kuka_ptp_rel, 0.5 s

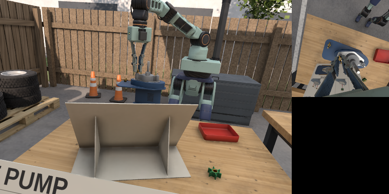R joints 42 65 58 48 -51 86 -44, 645 -247 319, 0 0 -100, -65 76 0, 12. Torso joints 387. Base. Camera 1473 43 479, -91 -26 -33, -30 95 7

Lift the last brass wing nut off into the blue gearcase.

PTP_REL {A1 0.56, A2 1.62, A3 4.09, A4 -0.89, A5 -3.53, A6 1.97, A7 -55.26}
GRIP(0.0)
